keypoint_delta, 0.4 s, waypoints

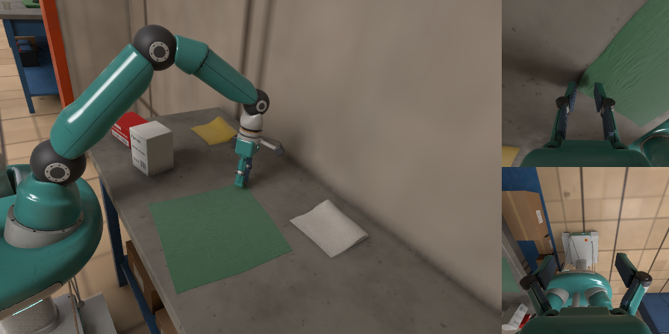R -333 338 42, 0 100 0, -82 0 -58, 96. L 37 542 776, -6 99 -14, -38 -15 -91, 31. Camera 1453, 6 54 84, 99 -11 0

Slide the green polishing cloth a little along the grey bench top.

R500500500 L487458474487500490520502522
